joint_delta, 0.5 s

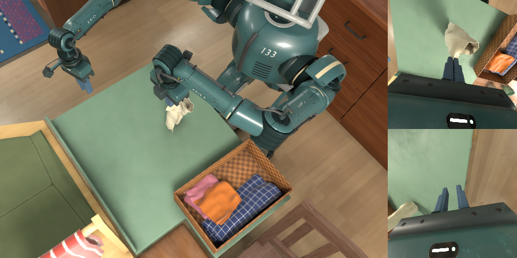R joints 99 40 -100 60 -68 85 4, 587 -281 100, 0 26 -97, 25 -93 -25, 20. L joints 116 11 -90 82 115 -98 -102, 431 -8 240, -1 0 -100, -10 100 0, 2. Torso joints 248. Base. Camera 734 437 1212, -28 -31 -91, -79 61 4

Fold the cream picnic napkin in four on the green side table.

R500500500499500500500500 L521437528375501442411498
